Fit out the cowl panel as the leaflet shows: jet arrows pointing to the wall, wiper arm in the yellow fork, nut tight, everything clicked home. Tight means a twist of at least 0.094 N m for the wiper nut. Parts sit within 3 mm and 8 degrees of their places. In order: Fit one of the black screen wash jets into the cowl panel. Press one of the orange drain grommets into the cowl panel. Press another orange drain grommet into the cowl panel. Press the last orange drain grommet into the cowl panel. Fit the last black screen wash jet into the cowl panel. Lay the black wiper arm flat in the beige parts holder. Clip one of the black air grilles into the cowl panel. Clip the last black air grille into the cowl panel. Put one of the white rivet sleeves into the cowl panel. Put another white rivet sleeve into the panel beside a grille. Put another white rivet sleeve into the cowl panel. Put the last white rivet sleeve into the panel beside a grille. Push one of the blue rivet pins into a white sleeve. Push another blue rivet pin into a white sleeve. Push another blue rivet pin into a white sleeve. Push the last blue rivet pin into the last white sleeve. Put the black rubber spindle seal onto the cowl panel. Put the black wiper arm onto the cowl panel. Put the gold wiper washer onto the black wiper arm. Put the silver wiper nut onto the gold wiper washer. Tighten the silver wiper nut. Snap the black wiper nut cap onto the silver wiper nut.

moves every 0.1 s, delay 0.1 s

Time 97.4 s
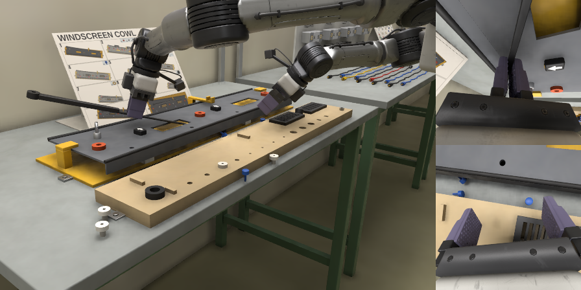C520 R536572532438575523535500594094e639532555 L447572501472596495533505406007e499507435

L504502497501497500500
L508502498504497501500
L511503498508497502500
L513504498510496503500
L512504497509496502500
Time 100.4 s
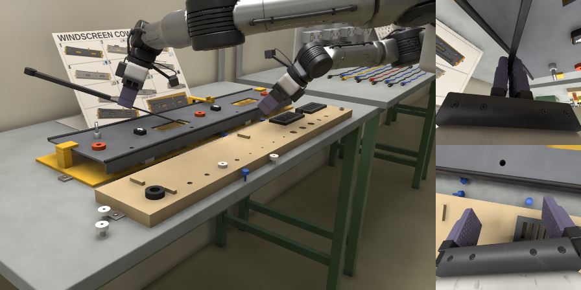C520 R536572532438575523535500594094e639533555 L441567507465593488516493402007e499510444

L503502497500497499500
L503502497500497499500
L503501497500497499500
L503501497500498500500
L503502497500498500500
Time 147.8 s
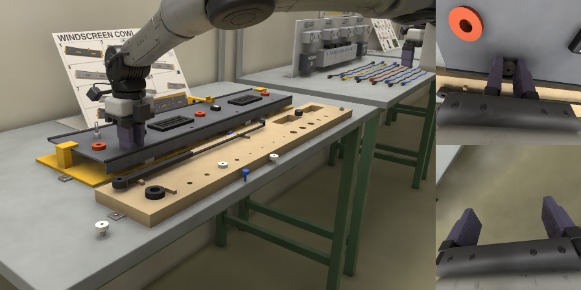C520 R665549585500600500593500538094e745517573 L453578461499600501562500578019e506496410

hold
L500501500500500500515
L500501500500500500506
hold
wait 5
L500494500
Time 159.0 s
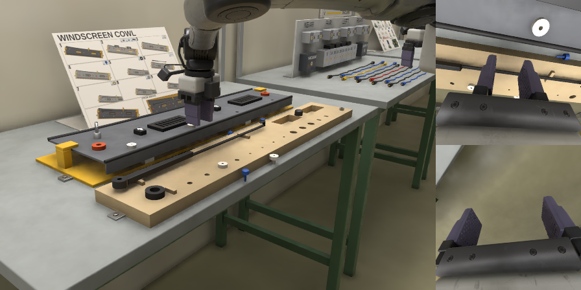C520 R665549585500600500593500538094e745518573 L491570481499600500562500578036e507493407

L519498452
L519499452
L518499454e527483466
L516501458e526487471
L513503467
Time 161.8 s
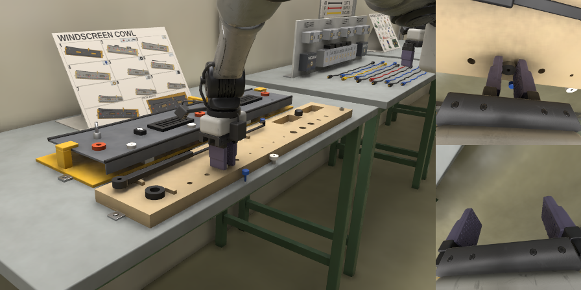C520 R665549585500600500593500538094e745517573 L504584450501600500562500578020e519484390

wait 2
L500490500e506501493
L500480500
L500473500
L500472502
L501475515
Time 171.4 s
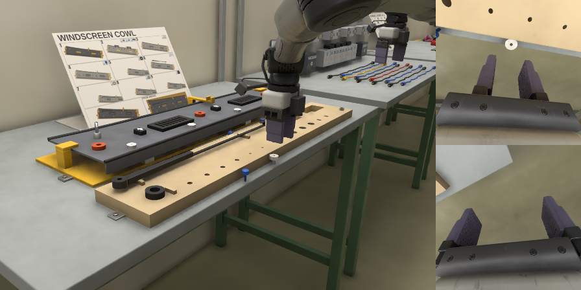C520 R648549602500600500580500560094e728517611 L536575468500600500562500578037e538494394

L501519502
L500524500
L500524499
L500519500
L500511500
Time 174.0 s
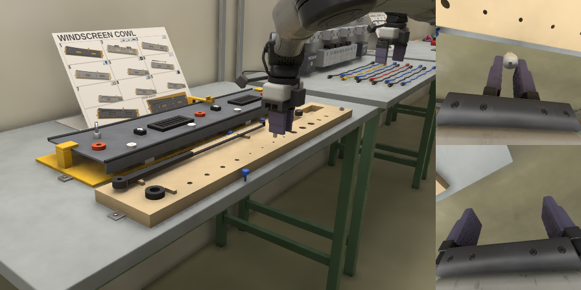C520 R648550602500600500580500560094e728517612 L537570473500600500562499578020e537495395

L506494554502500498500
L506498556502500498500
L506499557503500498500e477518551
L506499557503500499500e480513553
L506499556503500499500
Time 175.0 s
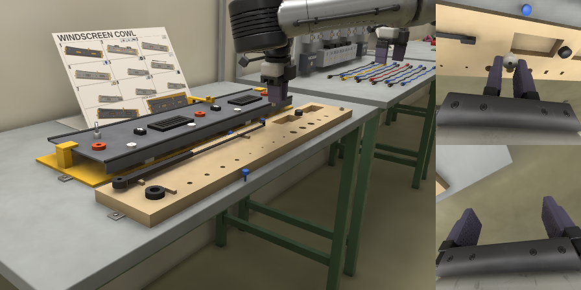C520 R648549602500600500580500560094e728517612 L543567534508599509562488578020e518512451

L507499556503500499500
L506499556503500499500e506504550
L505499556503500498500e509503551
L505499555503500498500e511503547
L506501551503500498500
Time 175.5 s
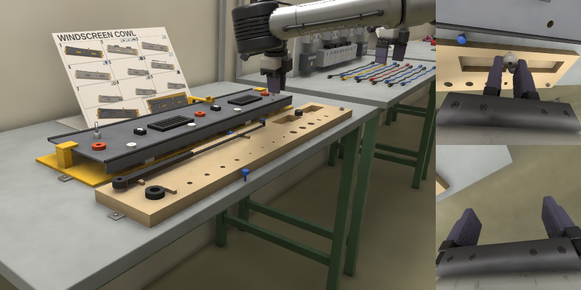C520 R648549602500600500580500560094e728518612 L547566563512598513561482577020e522515478

L505503541
L503506529502500499500
L500505515
L499502504
hold
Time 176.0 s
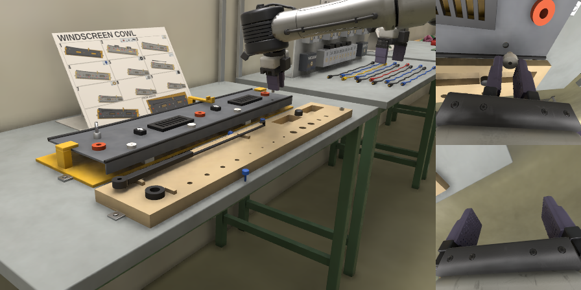C520 R648549603500600500580500560094e728517612 L548568577513598516561479577020e526517489

hold
L500511500501500501500
L501520500
L501519499
L500510500
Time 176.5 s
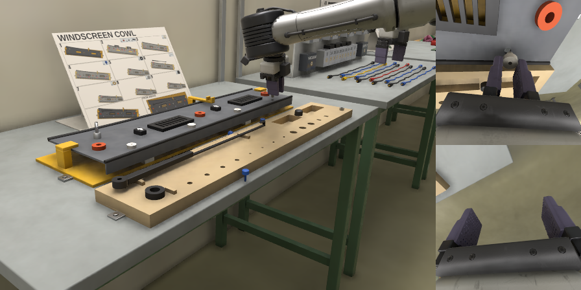C520 R648549602500600500580500560094e728517612 L549574576512598517561479577020e527520489

L499504499
L499502498499500501500
L499501499495500504500
L500501500491500507500
L501501501489500509500
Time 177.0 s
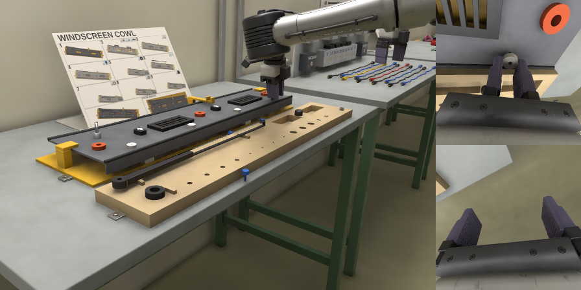C520 R648549602500600500580500560094e728517612 L548575576509599513562485577020e527520490

L501501501490500509500
L501503501493500505500
L500505501
L500506500
L500506500
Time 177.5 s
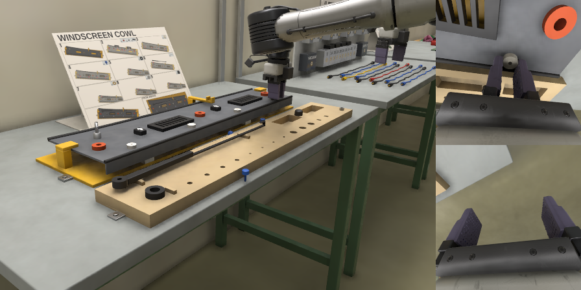C520 R648549602500600500580500560094e728517612 L549577577499600500562500578020e531518498

hold
hold
L500502500500500501514
L500502500500500501510
hold
hold
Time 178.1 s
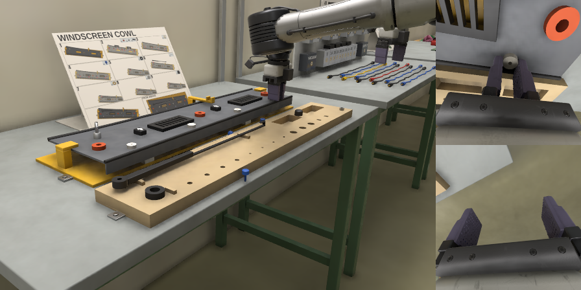C520 R648549602500600500580500560094e728517612 L549577577499600500562500578020e531519498

hold
hold
hold
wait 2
L502502502
hold
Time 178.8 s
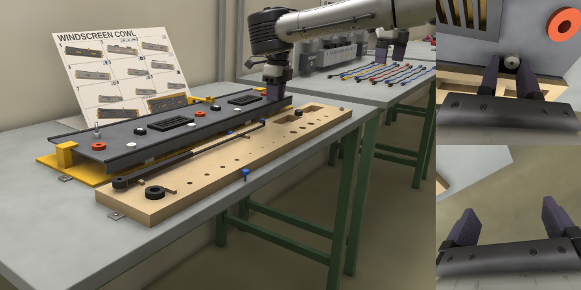C520 R648549602500600500580500560094e728517611 L548577576499600500562501578029e531519498

hold
L502497502e499494500
L501491499
L494486486
L485485470
L479490457500500499500
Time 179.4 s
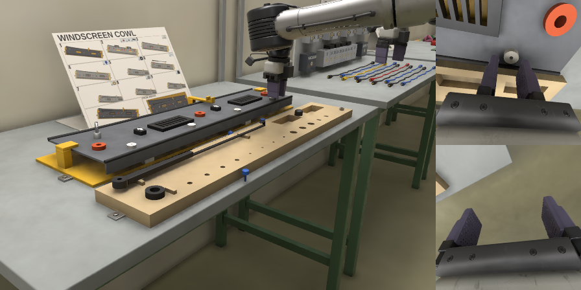C520 R648549603500600500580500560094e728517611 L548574575499600500563501578030e529516496

L478496451
L478500450
L479502454
L483505463e492496464
L487506473e495496474
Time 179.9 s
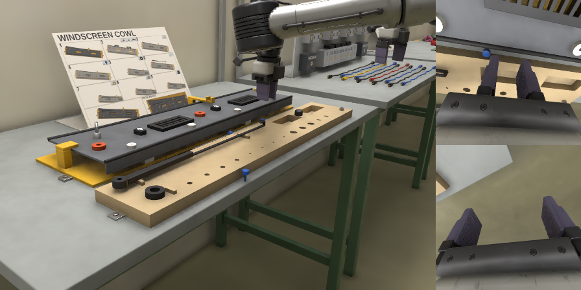C520 R648549602500600500580500560094e728517612 L536572549499600501562500578030e520513468

L493504486
hold
hold
L500500500
L500501500
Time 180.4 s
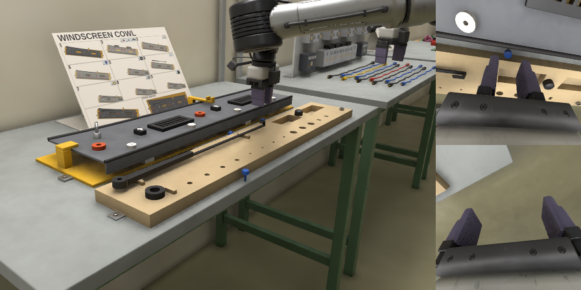C520 R648549603500600500580500560094e728517612 L533573544500600501563500578030e519513464

L500507500
L501514501499500499500
L501521500
L501524500
L500522500
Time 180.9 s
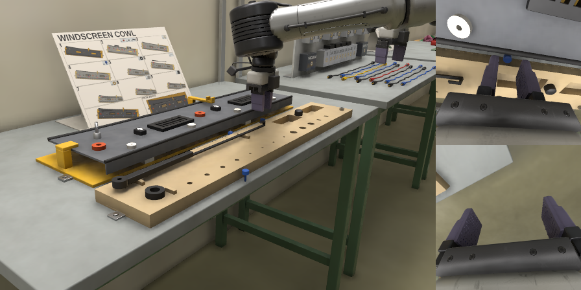C520 R648549602500600500580500560094e728517612 L534580544501600499563500578030e520517466

L500518500
L500510500
hold
hold
L500499500500500501470
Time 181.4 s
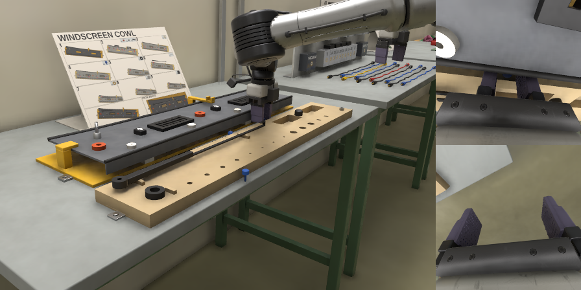C520 R648549602500600500580500560094e728517612 L534586544500600500562500578030e520519466

hold
L500500500
hold
hold
hold
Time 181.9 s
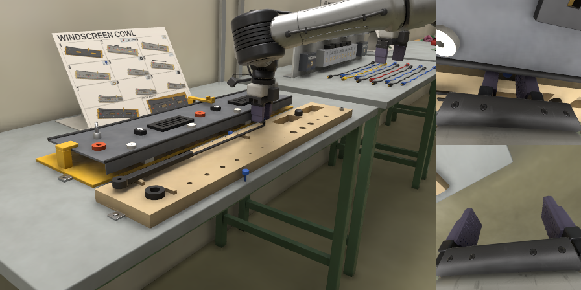C520 R648549602500600500580500560094e728517612 L534586544500600500563501578018e520519466

hold
hold
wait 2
L500487500
L500474500
L499465501e496483498
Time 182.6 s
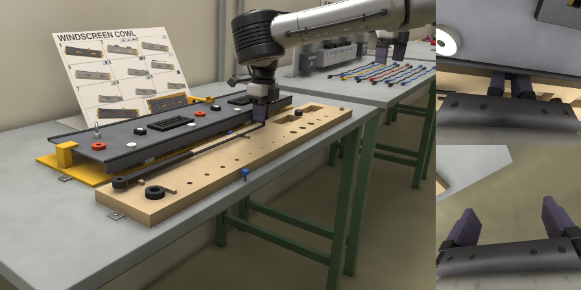C520 R648549602500600500580500560094e728517612 L534583544500600500562500578013e520517465

L500464503e496481499
L505470516
L511479532
L515489547
L517496553
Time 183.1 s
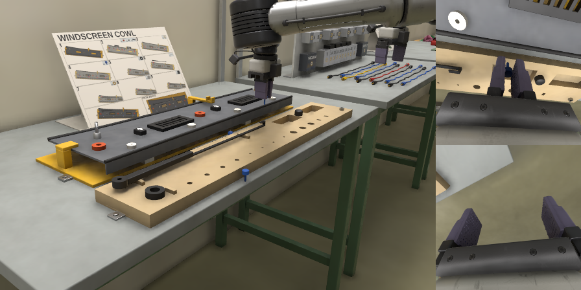C520 R648549602500600500580500560094e728517612 L536568552500600499563501578013e521512476

L517501554
L516503550
L513504541501500500500e518501539
L509506530
L504505516
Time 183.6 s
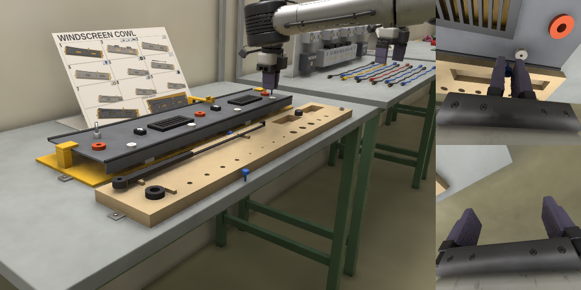C520 R648549603500600500580500560094e728518612 L544568576500600499562501578013e529513496

hold
hold
L500500499
hold
L500503500
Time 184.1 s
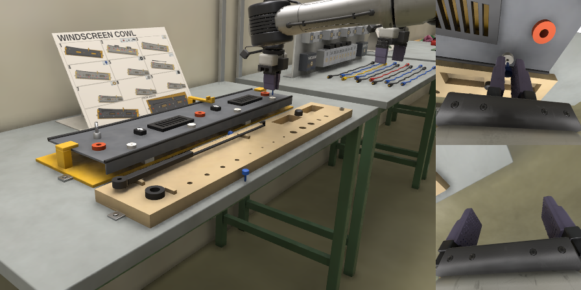C520 R648549602500600500580500560094e728518612 L545570580500600500562500578013e531514500

L499505499
L500507499
L500508500
hold
L500502500
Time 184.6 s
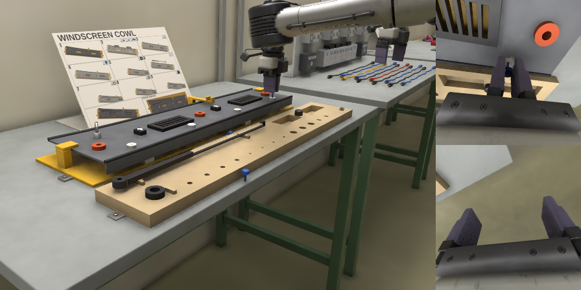C520 R648549602500600500580500560094e728518612 L545572580500600500562500578013e531515500

hold
hold
L499504500
L499507500
L500509500
L500510500
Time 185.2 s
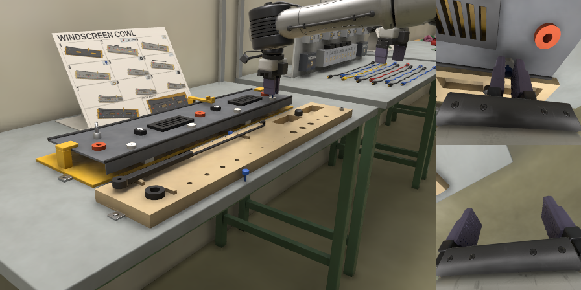C520 R648549602500600500580500560094e728518612 L545574580500600500562500578013e532516500

L499511499
L499512499
L499510499
hold
hold
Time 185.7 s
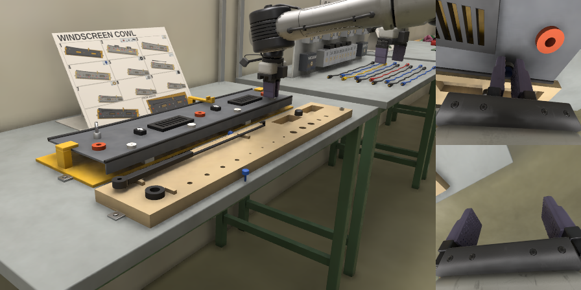C520 R648549602500600500580500560094e728518612 L545576580501600500563500578013e532517500

L500504499
L500500500
L500499500
hold
hold
L500500500
L500501500500500500514
L500501500500500500510
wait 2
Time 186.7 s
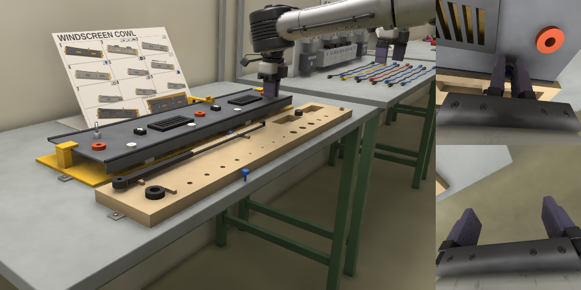C520 R648549602500600500580500560094e728518612 L545576580500600500562500578013e532517500

hold
hold
hold
hold
L500494500
L498488497500500500494
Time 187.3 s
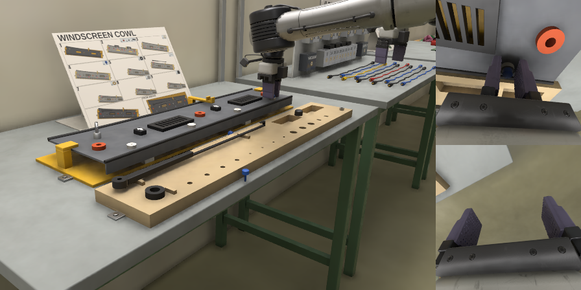C520 R648549602500600500580500560094e728518612 L545576580500600500562500578023e532517500

L491484485
L483486469e482490470
L476492456e478490457
L474498450
L473502448
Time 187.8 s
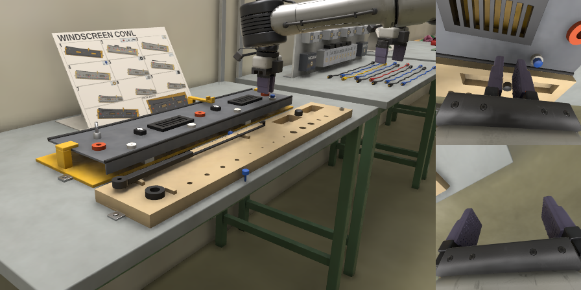C520 R648549602500600500580500560094e728518612 L536570563500600500562500578017e523513483

L473503448
L473503449
L473503448
L473503448e495492449
L473503448e498491449
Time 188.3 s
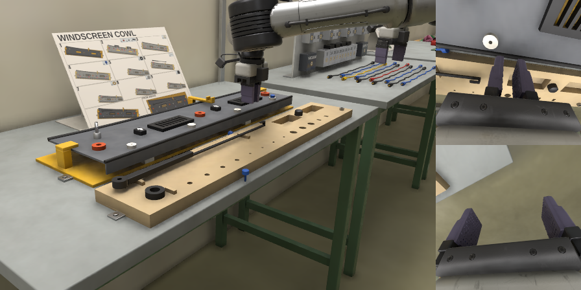C520 R648549602500600500580500560094e728518612 L523571539500600500563500578017e518512461

L473503450e501493452
L475504453e503493456
L480506461
L485507472
L492506486
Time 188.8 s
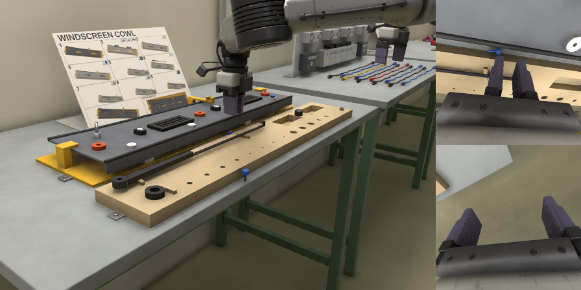C520 R648549602500600500580500560094e728517611 L511574515500600500562500578017e519508438

hold
L500500500
hold
L500501500500499500500
L499504499500498500500
L499510499500497500500
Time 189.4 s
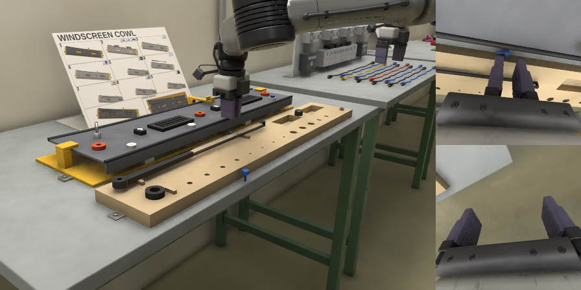C520 R648549602500600500580500560094e728517611 L510575513500600500562500579017e519508435

L499520499
L500528500
L501528500
L500523500
L500513500
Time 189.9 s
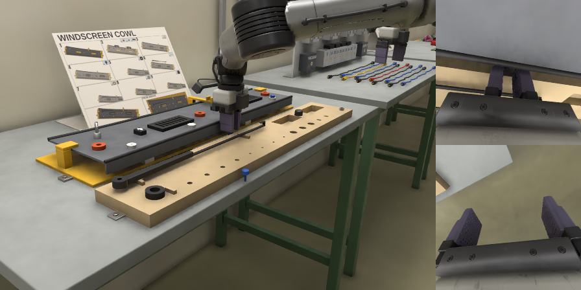C520 R648549602500600500580500560094e728517612 L509585513500600500560500580017e520512437

hold
hold
L500500500500500500483
hold
hold
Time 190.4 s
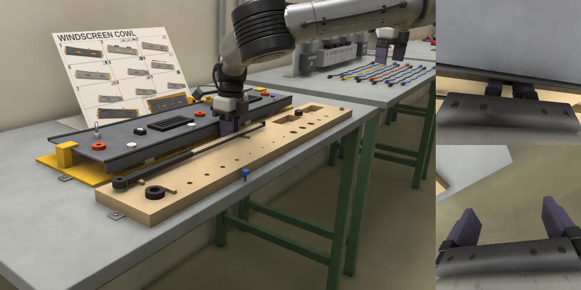C520 R648549602500600500580500560094e728517612 L509589513500600500560500580017e520513437

hold
hold
hold
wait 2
L500497500
L500493500
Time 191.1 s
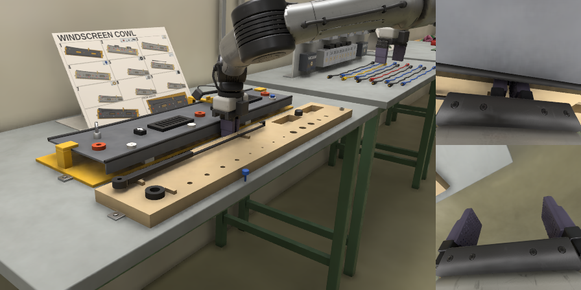C520 R648549602500600500580500560094e728517611 L509588513500600500560500580008e520513437

L499484500
L499476500
L500469500
L501468500500499500500
L508474498500491500500e500489493
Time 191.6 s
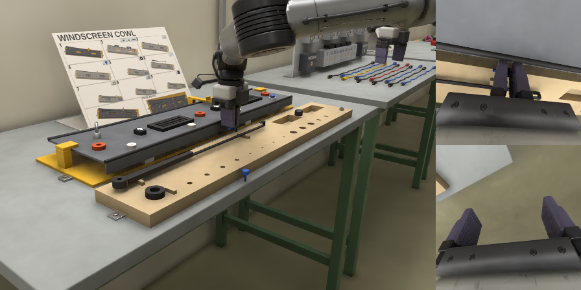C520 R648549602500600500580500560094e728517611 L509579513500600500560500580008e520510435

L517484496499482499500e500490493
L526494494500474500500e501495493
L531500492500469500500
L534504491500467500500
L532505492500467499500
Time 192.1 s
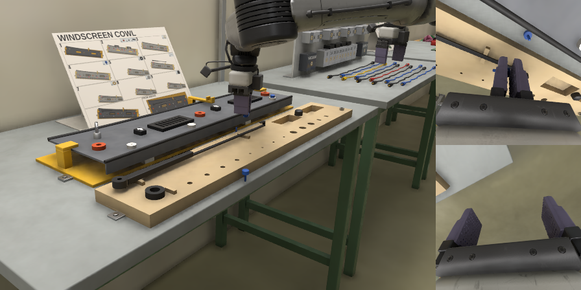C520 R648549602500600500580500560094e728517612 L521572510500600500523500597008e520507430

L529506493500466499500
L525506494500467500500
L520506495500471500500
L514507497500476500500
L507511498500486500500
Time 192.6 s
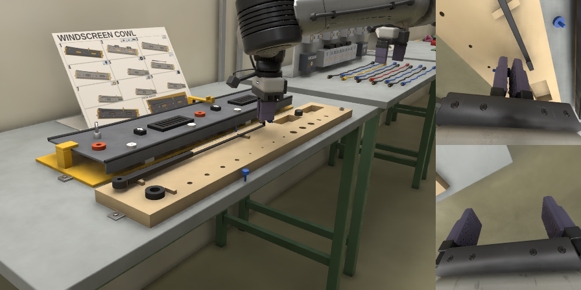C520 R648549602500600500580500560094e728518612 L534575507500600500468500595008e521509428

L502516500
L500516500
L500513500
L500507500
hold
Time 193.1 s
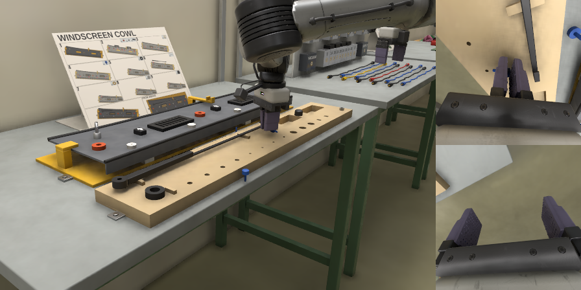C520 R648549602500600500580500560094e728518612 L535582506500600500460500592008e521512430

hold
hold
L500500500500500500515
L500500500500500500512
hold
hold
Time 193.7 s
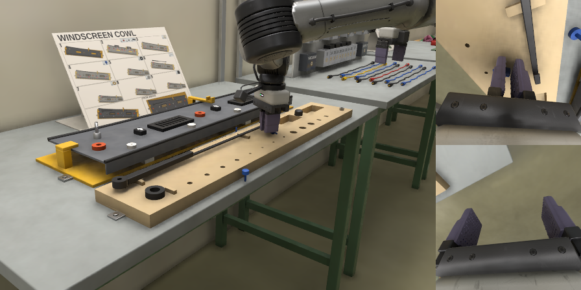C520 R648549602500600500580500560094e728518612 L535582506500600500460500592017e521512430

hold
hold
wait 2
R489504493500502500460 L500489500
R477508484500505500460 L500478500500501500500
R465513476500507500460 L501474504500508500500
